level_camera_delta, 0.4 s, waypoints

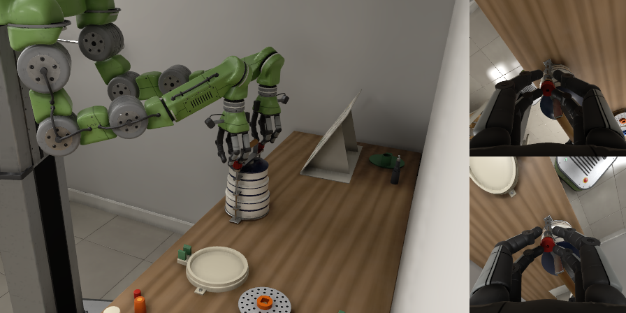R 7 503 1164, 0 100 -1, -57 0 82, 15, tips 18 -16 147, 18 15 146, -18 16 147, -18 -15 146. L 114 504 1343, 0 100 0, 57 0 -82, 15, tips 19 15 147, 18 -15 147, -18 -16 148, -18 15 147. Base. Camera 724, 1 39 92, 100 -3 0

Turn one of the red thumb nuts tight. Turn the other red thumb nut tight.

R513500492500394500501t500500500i500500500m500500499r500499500 L486501508500394500499t500501500i500500500m500500499r500500499 B500500500
